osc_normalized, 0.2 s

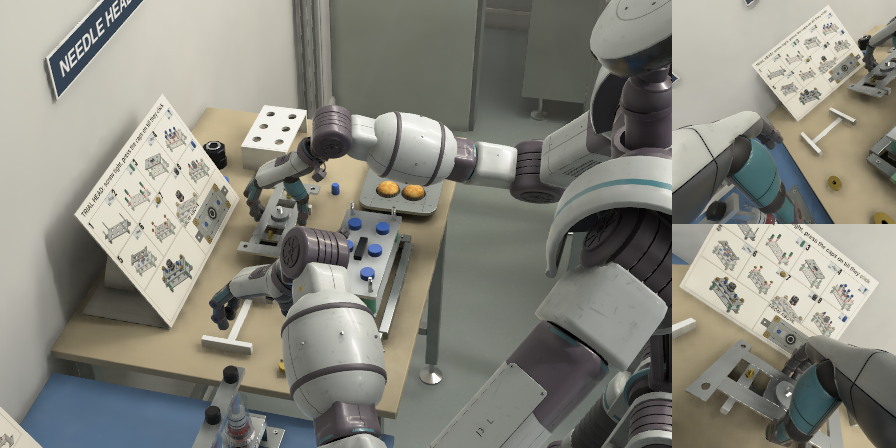R 748 -251 43, 1 0 -100, 99 11 1, 75, tips 22 9 154, 30 104 155, 6 105 154. L 588 174 164, 0 1 -100, -100 7 0, 119, tips 22 14 152, 30 -130 153, 6 -130 155. Base. Camera 41 1201 1349, 28 -72 -64, -94 -35 -3

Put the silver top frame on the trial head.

[-0.010, 0.007, 0.143, 0.000, 0.000, 0.000, -0.02, 0.000, 0.000, 0.000, 0.000, 0.000, 0.000, 0.000, 0.000, 0.000, 0.000, 0.000, 0.000, 0.000, 0.000, 0.000, -1.00, 0.000, 0.000, 0.000, 0.000, 0.000, 0.000, 0.000, 0.000, 0.000, 0.000, 0.000, 0.000]
